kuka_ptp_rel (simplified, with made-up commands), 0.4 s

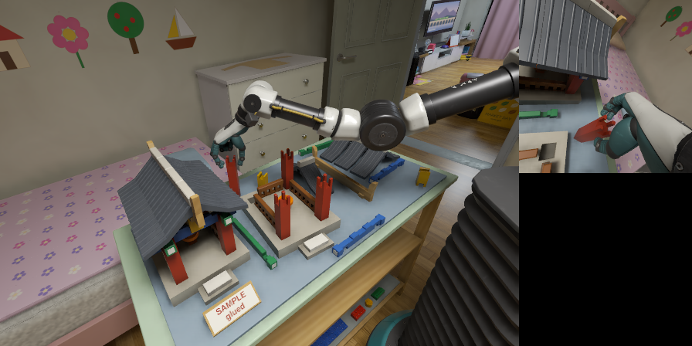R joints 61 10 50 12 -71 -10, 716 -321 148, 0 0 -100, 100 6 0, 42, tips 14 18 124, 24 75 125, 6 75 125, -10 41 66, -21 39 60. Torso joints 296. Base. Camera 541 341 545, 11 -83 -55, -99 -8 -7

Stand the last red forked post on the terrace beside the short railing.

PTP_REL {A1 -0.51, A2 -0.04, A3 -0.89, A4 0.10, A5 1.38, A6 -0.22}
